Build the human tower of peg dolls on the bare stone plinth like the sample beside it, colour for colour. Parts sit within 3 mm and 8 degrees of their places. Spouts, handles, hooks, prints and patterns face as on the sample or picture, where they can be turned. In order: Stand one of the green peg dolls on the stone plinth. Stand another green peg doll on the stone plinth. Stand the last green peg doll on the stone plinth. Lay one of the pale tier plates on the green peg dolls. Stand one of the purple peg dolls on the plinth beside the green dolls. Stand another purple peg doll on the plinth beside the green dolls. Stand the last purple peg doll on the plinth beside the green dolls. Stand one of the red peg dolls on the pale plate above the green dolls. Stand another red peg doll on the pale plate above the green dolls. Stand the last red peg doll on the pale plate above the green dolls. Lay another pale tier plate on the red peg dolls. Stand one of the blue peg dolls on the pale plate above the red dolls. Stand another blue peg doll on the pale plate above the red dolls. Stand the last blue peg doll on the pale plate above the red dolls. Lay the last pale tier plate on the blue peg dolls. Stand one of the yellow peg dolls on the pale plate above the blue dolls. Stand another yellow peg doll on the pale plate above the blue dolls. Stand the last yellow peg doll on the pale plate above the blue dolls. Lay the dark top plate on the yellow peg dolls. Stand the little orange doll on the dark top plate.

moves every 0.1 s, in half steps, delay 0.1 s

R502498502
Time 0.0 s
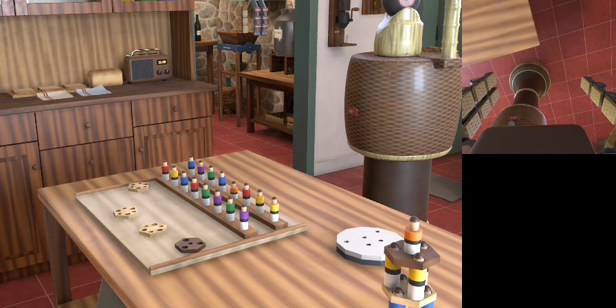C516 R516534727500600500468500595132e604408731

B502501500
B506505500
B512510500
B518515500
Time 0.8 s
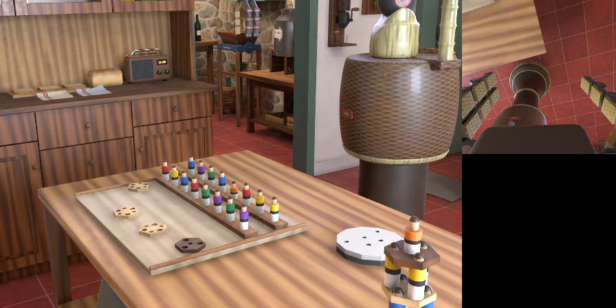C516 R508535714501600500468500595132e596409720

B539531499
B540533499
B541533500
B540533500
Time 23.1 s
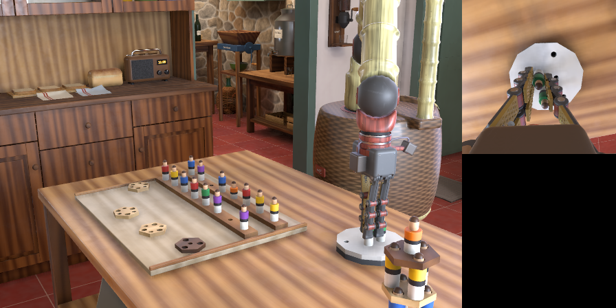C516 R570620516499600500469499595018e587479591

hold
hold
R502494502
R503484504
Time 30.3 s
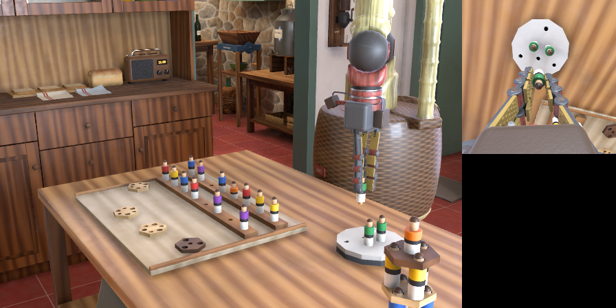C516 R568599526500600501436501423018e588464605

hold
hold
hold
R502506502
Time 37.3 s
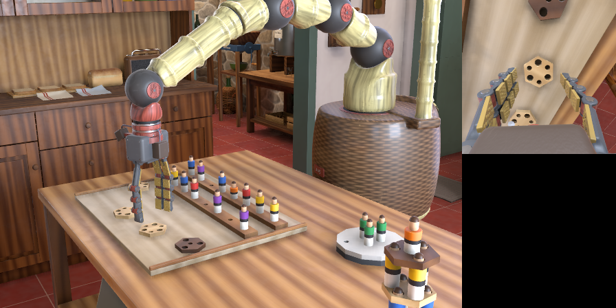C516 R451620542500600500445500416074e526510606

R503534504500500502460
R503520504500500500460
R503506504
hold
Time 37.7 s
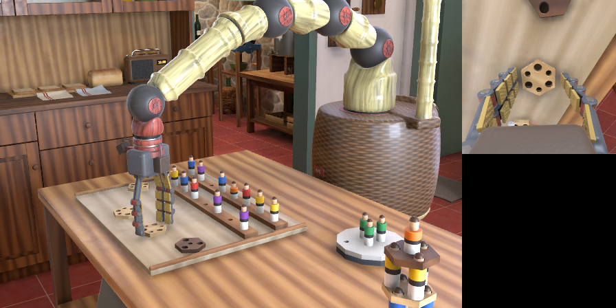C516 R451627542500600501445500416074e525515605

R503496504500500500460
R503496504500500500460
R501496504500500500460
R501496504500500500490
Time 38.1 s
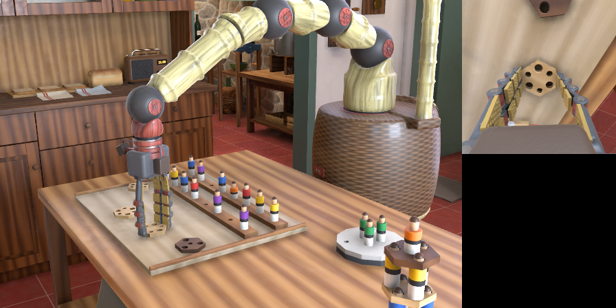C516 R451627542500600501445501416058e525515605

R503496504500500500490
R503496504500500500490
hold
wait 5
R503486505
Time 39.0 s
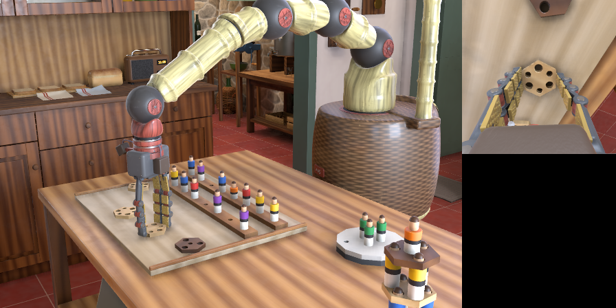C516 R451627542500600501446501416057e525516605

R503472505
R509452502
R518438498
R538436495500506500500
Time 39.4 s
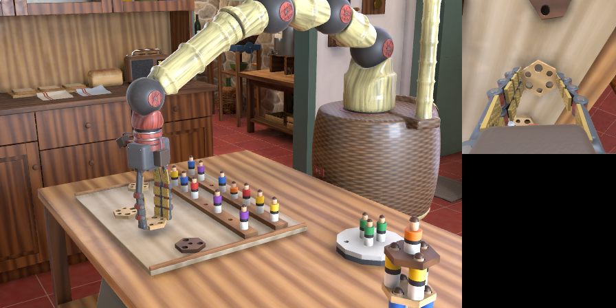C516 R452622542500600501445501416057e525512606

R556440493500514500500
R576450491500520500500
R587456487500526500500
R599466484500532498500
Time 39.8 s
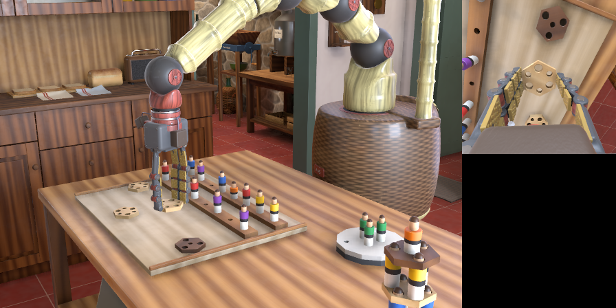C516 R464611540499600500437500422057e533498606

R605472483500536498500
R607480485500538498500
R605484485502538498500
R603488484502538498500
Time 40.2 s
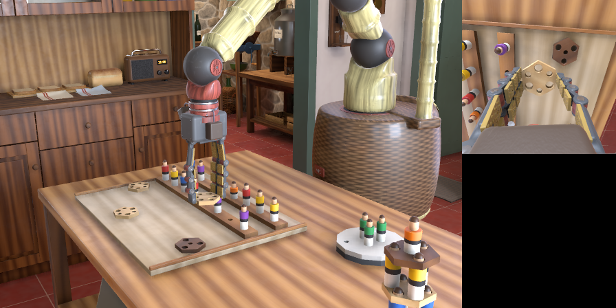C516 R485606536499600500419499441057e545485606

R599488484500540498500
R597490487500540498500
R595488485500538500500
R595490485500538500500
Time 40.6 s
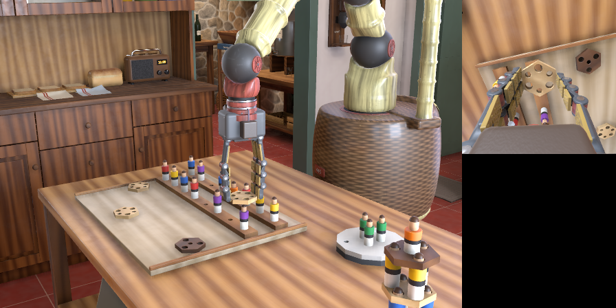C516 R505605533499600500406500466057e555478605

R595490485500540498500
R595490485500540498500
R597490485500538498500
R599490486500538498500
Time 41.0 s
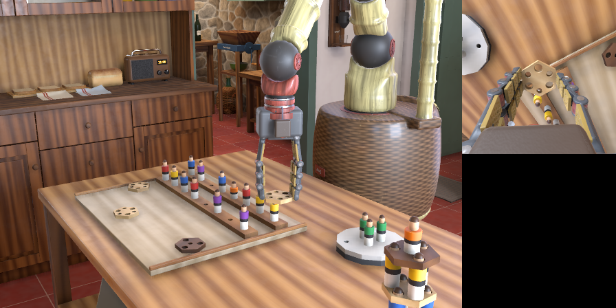C516 R525604529499600501400499494057e566473604

R601490486500540498500
R603490484500540500500
R607494483500538500500
R611496482500538498500
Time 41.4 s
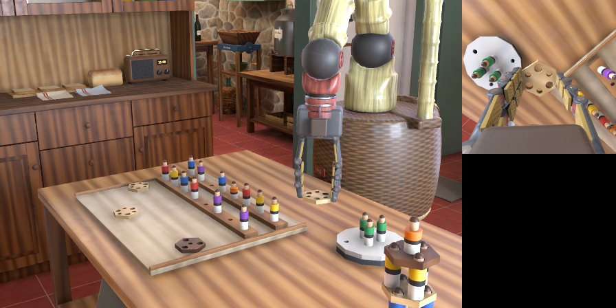C516 R546602525499600501402499522057e576470603

R611500484500536498500
R599506484500530498500
R581510488500520498500
R552516494500512498500
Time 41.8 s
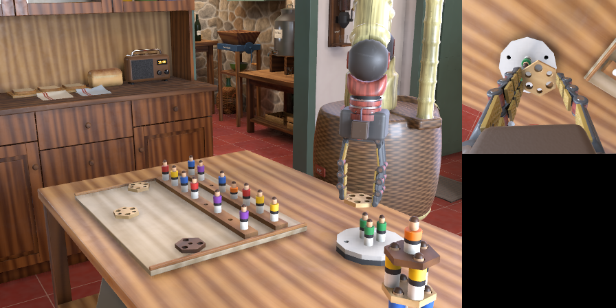C516 R567604521499600501410499544057e587468601

R526514499
R509508502
hold
hold
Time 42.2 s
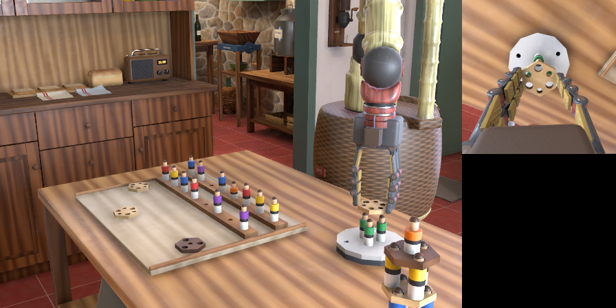C516 R572607520500600501412499547057e590470599

R502496502
hold
hold
hold
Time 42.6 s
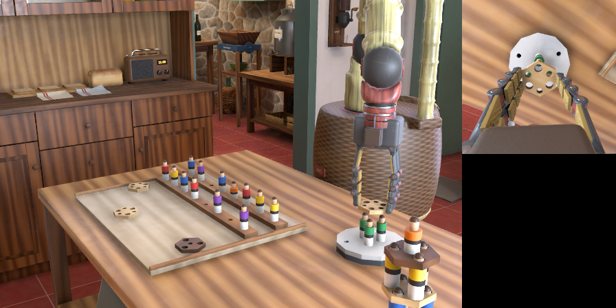C516 R572607520500600501412499547057e590470599

R500498502
hold
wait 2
R500504502
R500512502
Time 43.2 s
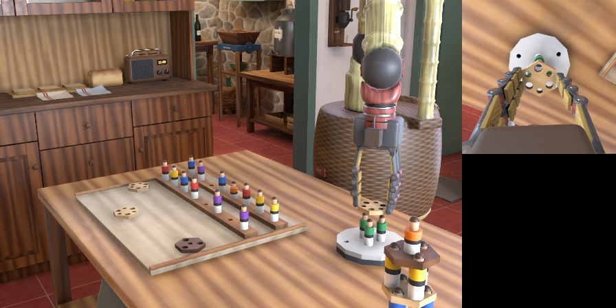C516 R572607520500600501412499547057e590470599

R500518502
R500518502
R501516504
R501514504498500500500
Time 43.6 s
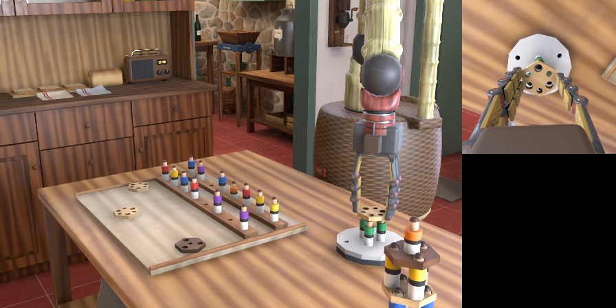C516 R572611520500600501412499547057e589472597

R500512502
R502510502
R502506502
hold
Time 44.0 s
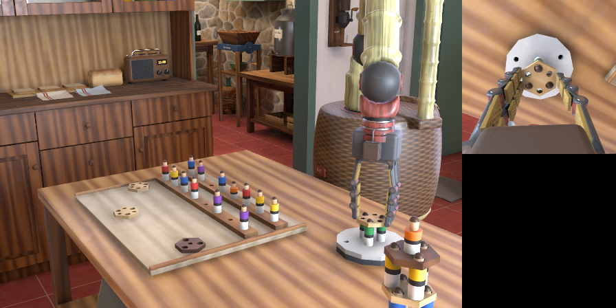C516 R572614520500600500412500547057e589474596

R501498504
hold
hold
R500498502500500500511
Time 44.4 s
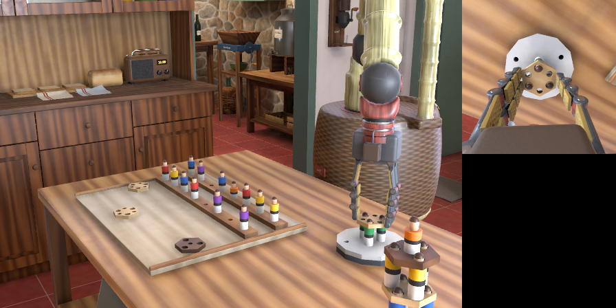C516 R572615520500600500412500547057e589474596

hold
R501498504
hold
hold
hold
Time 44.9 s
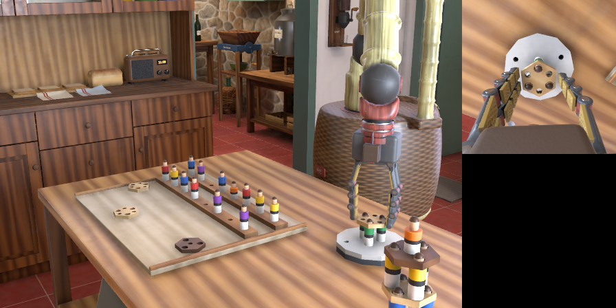C516 R572615520500600501412500547069e589474596

R502494502
R502484502
R500474502500500500466
R489464504
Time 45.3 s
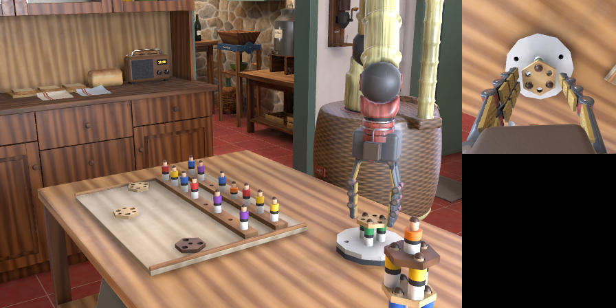C516 R572613520500600500412500547068e589474596

R473462509500498500500
R446464517500494500500
R422472526500492500500
R402480530500490500500
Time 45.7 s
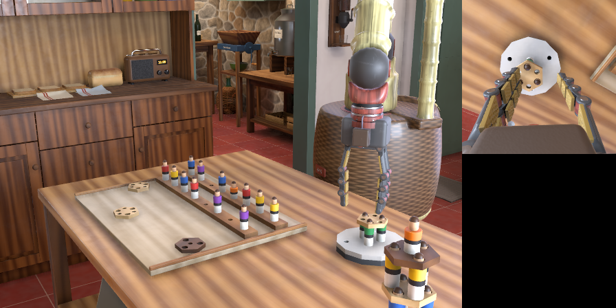C516 R564607522500600500410500544060e587470600

R392482532500486500500
R390484532500484502500
R390486532500484502500
R390490532500484502500
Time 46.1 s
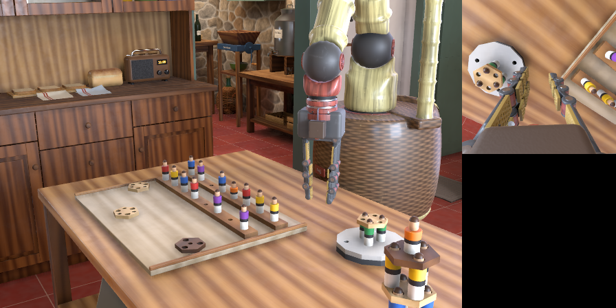C516 R542604528501600500406500535034e576469604

R390492532500484502500
R390496532500486502500
R392500530498486502500
R404508529498488502500
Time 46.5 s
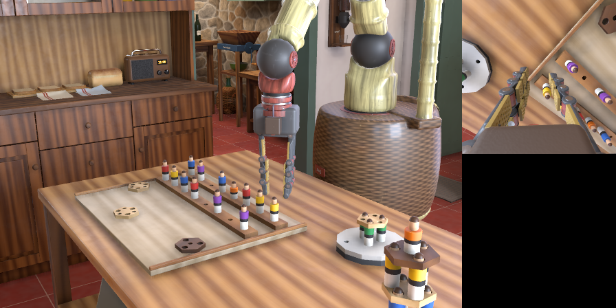C516 R519603534501600500403501525034e565471606

R421512524500492502500
R451516518500496502500
R475516509
R493510505
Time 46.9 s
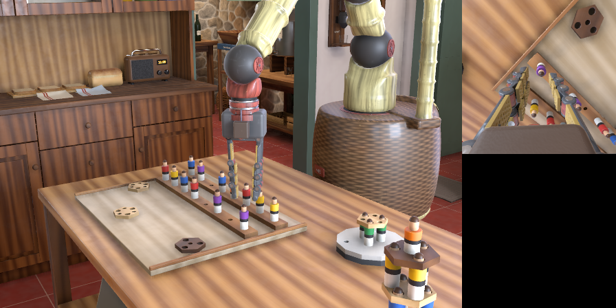C516 R504607538501600500402501520034e556476607

hold
hold
R502502502
R502512502
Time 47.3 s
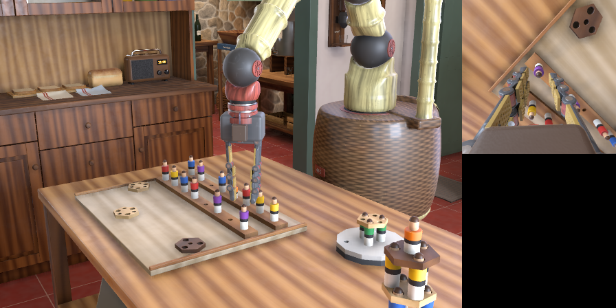C516 R504608538500600500402500520034e555477607

R501528504
R501538504
R501538504
R500530502498500500466
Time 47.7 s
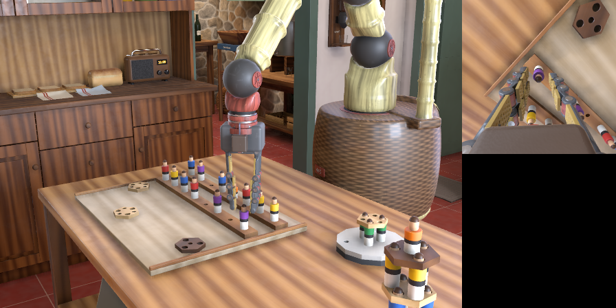C516 R504615538500600500402500520034e554480605

R503522504
R503514505500500500500
R503504504
hold
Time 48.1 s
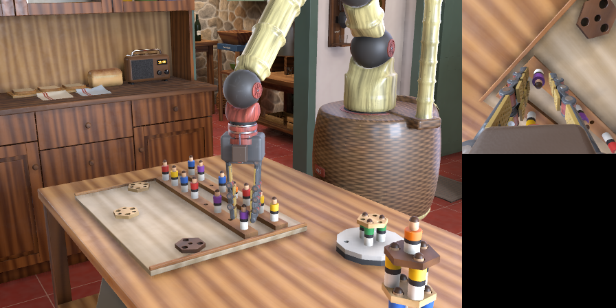C516 R504620539500600500402500520032e553483604

hold
R500496502
hold
hold
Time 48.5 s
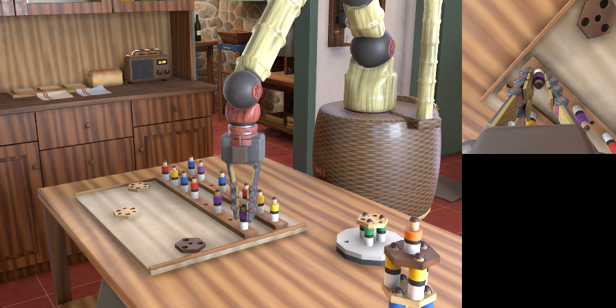C516 R504620538500600500402500520019e553483604

hold
R503486504
R504476501
R516464497
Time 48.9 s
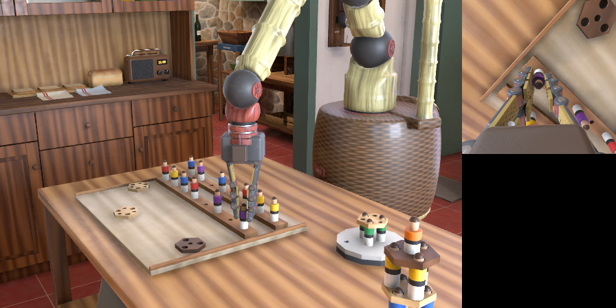C516 R504619539500600500402500520018e553483604

R531462492500498500500
R557462480500494500500
R580464470500492500500
R597468464500490500500
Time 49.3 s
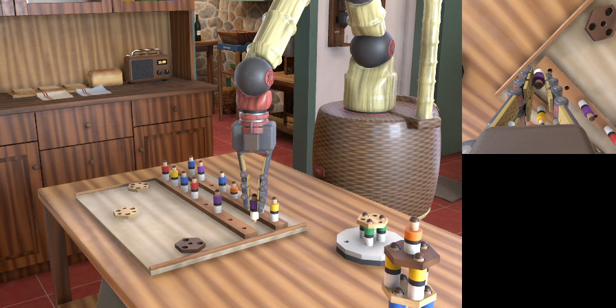C516 R512612535500600500402500517018e558478605

R601470464500488498500
R603472465500486498500
R603474463500486498500
R603476463500486498500
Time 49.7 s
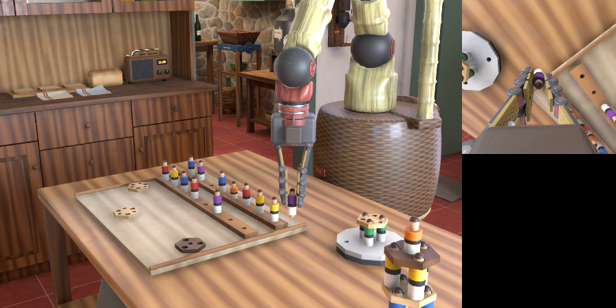C516 R533606527499600500400499509018e569473603

R602478461500486498500
R602478461500486498500
R605478463500486498500
R605478463500486498500
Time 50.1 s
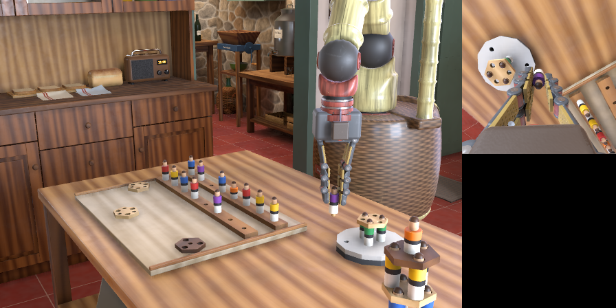C516 R554603519500600500400500499018e580471600

R601480464500486500500
R589484468500490500500
R576490474500492498500
R554494483
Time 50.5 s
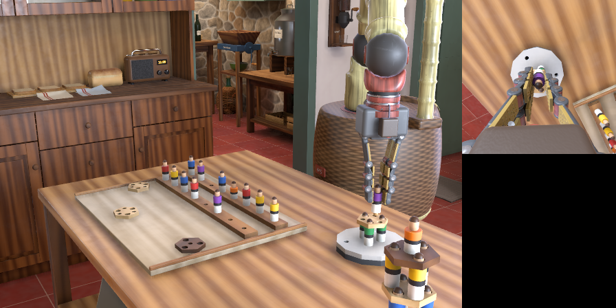C516 R573600511499600501400499490018e590471597

R531498490
R514498497
hold
hold
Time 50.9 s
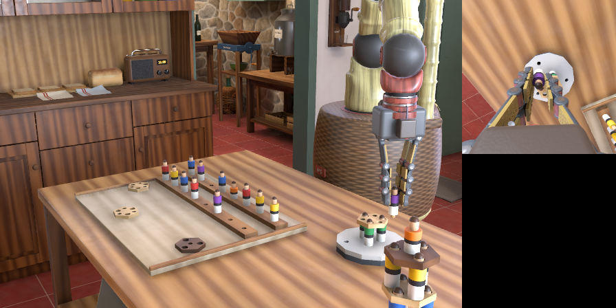C516 R579600509500600500401501489018e593471595

hold
hold
R502506502
R501520504
R501544504
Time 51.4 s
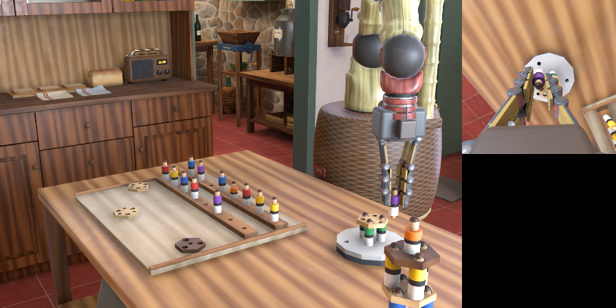C516 R579601509501600500401501489018e593472595

R501560504498500502500
R501566506
R503558504
R503540504
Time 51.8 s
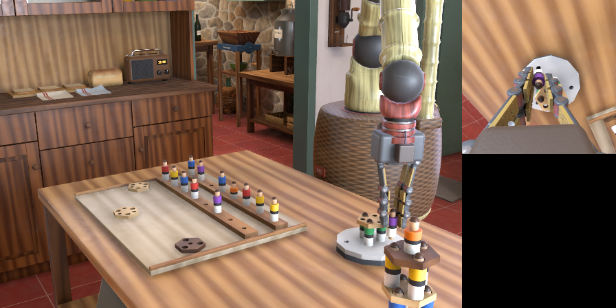C516 R579614509500600500401500489018e593477591

R501526504
R501514504
R501510504
hold
